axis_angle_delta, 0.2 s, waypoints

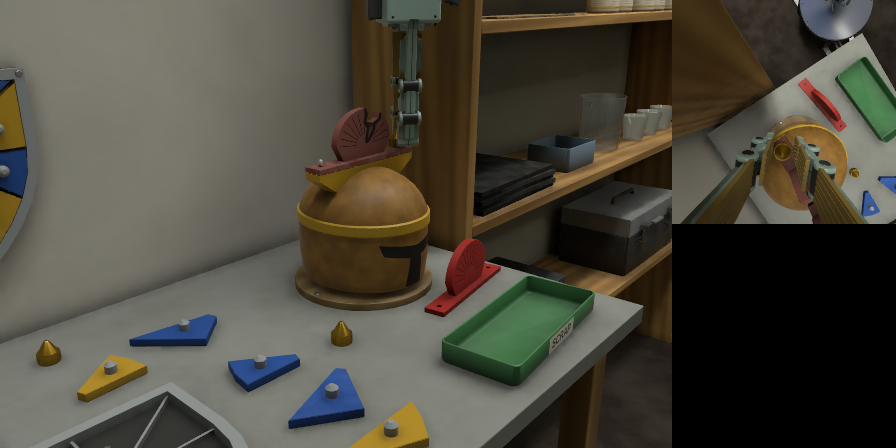R 696 439 238, 0 0 -100, -76 65 0, 33. Camera 49 1241 420, 68 -67 -32, -71 -71 -3

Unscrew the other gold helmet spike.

position: -0.2 0.4 0.0; rotation: 0.00 0.00 -1.00 20.5
